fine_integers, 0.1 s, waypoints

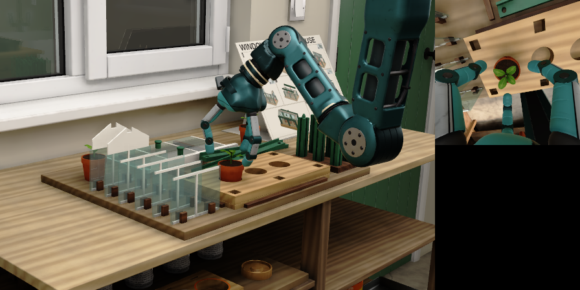R 394 -110 1007, 14 -3 -99, -92 -38 -12, 79, tips 0 -48 153, 41 24 153, -42 24 153. Base. Camera -54 1202 1380, 34 -91 -25, -94 -35 3
39350,-10951,100722,-25561,17216,-1966,7927,0,-4824,15264,4119,2378,15273,-4157,2400,15272,0,0,0

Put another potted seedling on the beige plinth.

39388,-11489,102262,-25550,17120,-1951,7888,0,-4848,15266,4142,2414,15276,-4203,2392,15275,-2,0,0
